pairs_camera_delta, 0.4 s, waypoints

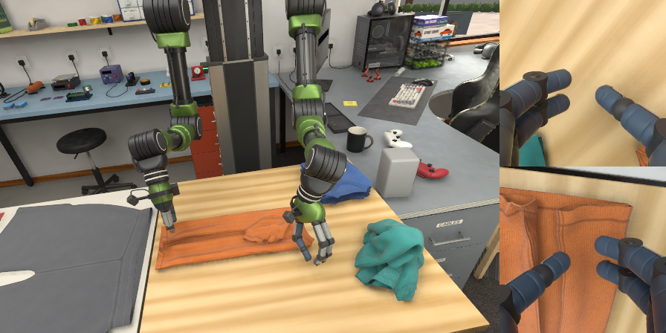R -226 163 824, 4 80 60, -35 -55 75, 20, tips 0 -19 146, 12 18 147, -12 19 147. L 157 220 710, 13 99 1, -60 7 79, 20, tips 0 19 145, 12 -18 147, -12 -18 147. Base. Camera 632, -7 -83 -55

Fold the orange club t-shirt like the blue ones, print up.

R: position x=+0 y=+0 z=+0 rotation rx=+0.3 ry=-0.1 rz=+0.1 grip=+1 thumb thumb_x=+0 thumb_y=-1 thumb_z=-1 index index_x=+0 index_y=+0 index_z=+0 middle middle_x=+0 middle_y=+1 middle_z=+0 | L: position x=+4 y=-17 z=+27 rotation rx=+11.1 ry=-30.0 rz=-8.4 grip=+1 thumb thumb_x=+0 thumb_y=+0 thumb_z=+0 index index_x=+0 index_y=+0 index_z=+0 middle middle_x=+0 middle_y=+0 middle_z=+0 | base forward=+0 left=+0 turn_left=+0.0
